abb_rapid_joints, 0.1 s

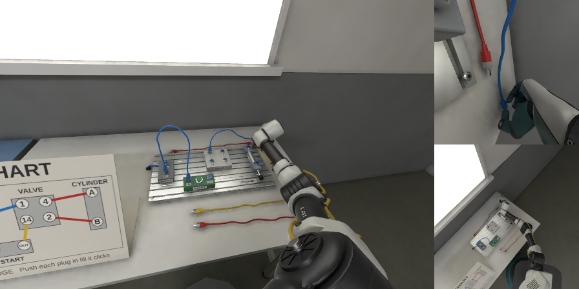R joints 26 53 57 14 -45 -10, 446 -787 10, -17 -63 -76, 97 -26 0, 6, tips 17 32 106, 18 63 106, 6 44 74, -10 40 65, -21 39 59. Torso joints 259. Base. Head -41 36. Camera 112 -64 565, 55 -53 -65, -65 -76 7
MoveAbsJ [25.9,52.8,56.6,14.1,-44.9,-9.8], vmax, fine, tool0;
g_MoveTo 6.4;
Set_thumb [17.4,31.6,105.5];
Set_index [18.3,62.5,106.2];
Set_middle [6.3,43.5,73.7];
Set_ring [-10.1,40.1,65.4];
Set_little [-21.1,38.8,59.3];
Set_torso [258.7];
Set_base [0.0,0.0,0.0];
Set_head [-41.0,35.5];

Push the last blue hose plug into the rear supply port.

MoveAbsJ [26.2,52.0,55.3,13.3,-43.7,-9.9], vmax, fine, tool0;
g_MoveTo 7.8;
Set_thumb [17.4,28.6,106.5];
Set_index [17.3,65.5,108.2];
Set_middle [6.3,43.5,74.7];
Set_ring [-10.1,40.1,66.4];
Set_little [-21.1,38.8,60.3];
